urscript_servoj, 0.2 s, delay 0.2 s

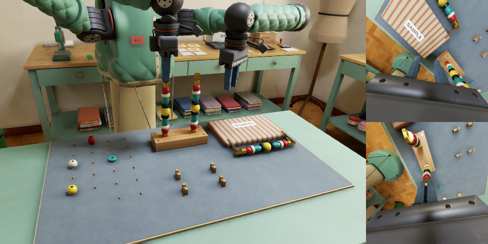R joints 127 37 -118 109 -65 78 164, 720 -129 245, 0 0 -100, 97 -22 0, 4. L joints 100 39 -90 109 -81 93 -82, 725 102 194, 0 0 -100, 48 -88 0, 34. Torso joints 567. Camera 1409 -410 500, -79 39 -48, 43 90 4
servoj([2.2096, 0.6483, -2.0668, 1.8954, -1.1271, 1.3529, 2.8687]) # right
rq_move(246) # right
servoj([1.7470, 0.6850, -1.5738, 1.8957, -1.4176, 1.6272, -1.4301]) # left
rq_move(175) # left
set_torso([0.567])

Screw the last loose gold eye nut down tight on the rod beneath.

servoj([2.2140, 0.6462, -2.0714, 1.8947, -1.1233, 1.3512, 2.9199]) # right
rq_move(192) # right
